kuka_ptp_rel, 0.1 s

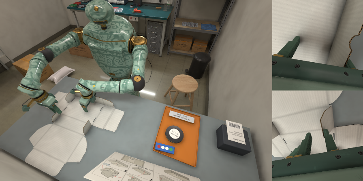R joints 108 13 -89 51 132 -103 71, 668 -85 885, 0 19 -98, -1 -98 -19, 31. L joints 94 22 -83 93 116 -102 11, 529 32 817, -2 -18 -98, -100 1 2, 88. Torso joints 187. Base. Camera 887 514 1534, -61 -24 -75, -34 94 -3

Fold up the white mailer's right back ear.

R: PTP_REL {A1 -0.92, A2 -0.38, A3 0.29, A4 0.22, A5 -0.92, A6 1.64, A7 -0.20}
R: GRIP(32.4)
L: PTP_REL {A1 -0.01, A2 0.16, A3 0.01, A4 0.28, A5 -0.04, A6 0.04, A7 0.10}
L: GRIP(87.7)
